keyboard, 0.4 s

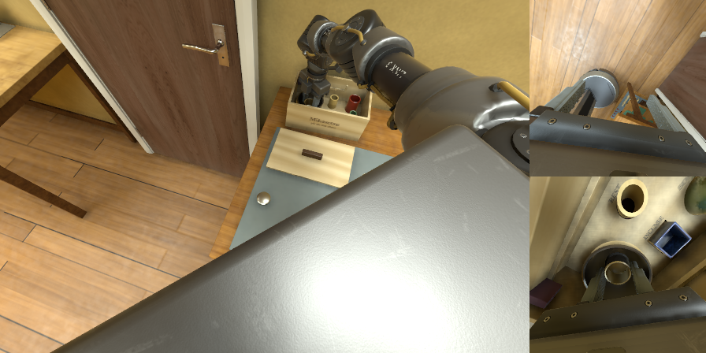R 170 684 677, 0 100 0, 55 0 -83, 43. L -501 421 64, 0 100 0, 5 0 100, 110. Base. Head -30 62. Camera 738, 0 88 47, 100 0 0

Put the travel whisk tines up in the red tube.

R> r8 z15
